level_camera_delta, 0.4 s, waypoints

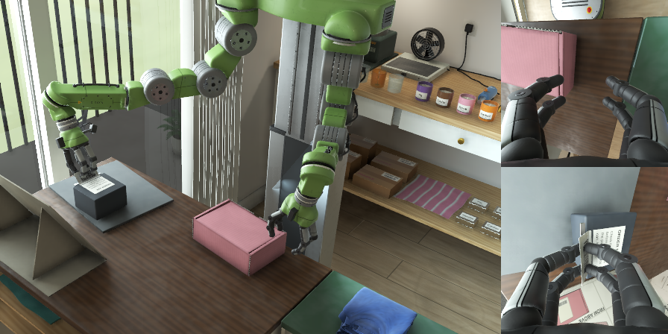R -468 985 1571, 32 91 -27, 69 -42 -58, 0, tips 18 -6 143, 18 7 144, -18 7 144, -18 -5 144. L 147 955 1243, -20 97 16, 76 26 -60, 60, tips 18 38 146, 18 -38 146, -18 -38 147, -18 38 147. Base. Camera 1968, 3 51 86, 100 -5 0

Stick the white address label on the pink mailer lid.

R511482491501500501500t500509495i500480489m500480488r500518490 L499500500500501501499t500500500i500500500m500499500r500500500 B500500500
